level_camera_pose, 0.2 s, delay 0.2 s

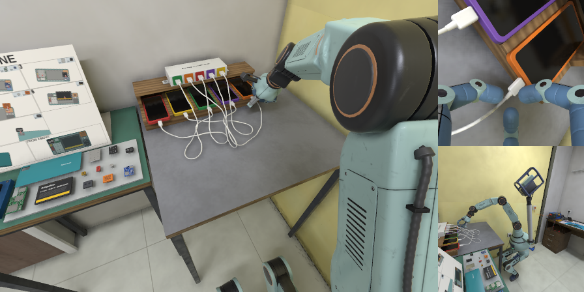R 142 418 642, -21 80 56, 68 -29 67, 20, tips 0 -18 133, 16 9 133, -16 9 133. Base. Head -22 47. Camera 466, 0 73 68, 100 0 0
R535605410479580556568471567020t500500500i500500500m500500500 B500500500 E500500

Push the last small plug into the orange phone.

R538589400479580556571473565067t500476510i520512511m480511511
